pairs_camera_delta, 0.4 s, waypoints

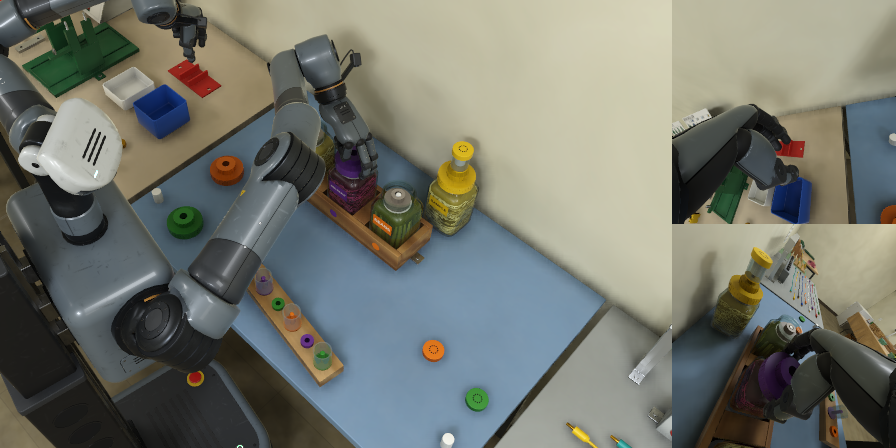R 35 -140 1396, -2 61 79, 57 66 -49, 76, tips 17 4 124, 28 96 124, 6 97 124, -14 43 57. L -307 -381 1458, 0 59 81, -15 80 -58, 33, tips 17 -22 124, 26 -72 125, 6 -72 125, -13 -40 67. Base. Camera 1207, 1 -59 -81

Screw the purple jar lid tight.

R: position x=+0 y=+0 z=-1 rotation rx=+1.1 ry=-23.7 rz=-33.1 grip=+13 thumb thumb_x=+0 thumb_y=-8 thumb_z=+0 index index_x=+0 index_y=+3 index_z=+0 middle middle_x=+0 middle_y=+3 middle_z=+0 ring ring_x=+0 ring_y=-3 ring_z=+7 | L: position x=+0 y=+0 z=+0 grip=-1 thumb thumb_x=+0 thumb_y=+0 thumb_z=+0 index index_x=+0 index_y=+0 index_z=+0 middle middle_x=+0 middle_y=-1 middle_z=+0 ring ring_x=+0 ring_y=+0 ring_z=+0 | base forward=+0 left=+0 turn_left=+0.0
